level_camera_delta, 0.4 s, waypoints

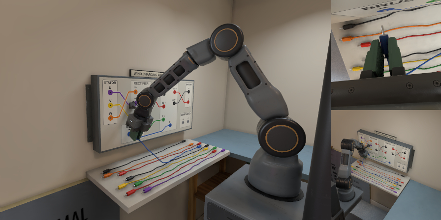R -124 229 765, -30 91 30, 69 -1 72, 12. Base. Camera 378, 0 15 99, 100 -3 0

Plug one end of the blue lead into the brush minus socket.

R496494517500500500488 B500500500
